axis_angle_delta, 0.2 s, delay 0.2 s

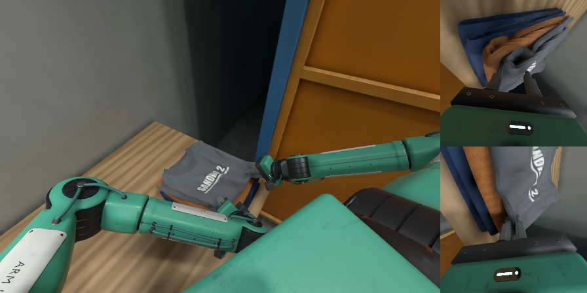R 450 -386 894, 66 34 -67, 59 31 74, 9. L 383 -226 907, 76 -17 -63, 64 35 68, 47. Base. Head -32 46. Camera 122 -46 1522, 59 -36 -72, -52 -85 0

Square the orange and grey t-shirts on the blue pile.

right position: 0.0 0.0 0.0; gripper: 0.6
left position: 0.9 -0.2 -0.7; rotation: -0.78 -0.22 -0.59 0.1
base: 0.0 0.0 0.0
